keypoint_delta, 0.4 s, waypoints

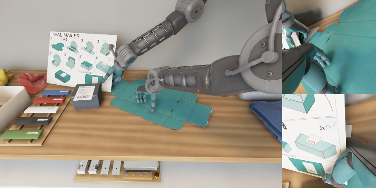R -205 422 763, -76 61 -22, 19 53 82, 20, tips 13 27 124, 22 62 124, 4 62 124, -12 59 120. L 26 453 592, 0 100 1, 49 1 -87, 64, tips 14 -9 125, 22 -86 126, 4 -90 126, -12 -90 122. Base. Camera 471, -1 55 83, 100 1 0

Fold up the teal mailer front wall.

R520499495499498498501503505t502502501i500502500m500501500r499506501 L505488496501501498497499506t501504499i499498500m500499500r500499500 B500500500
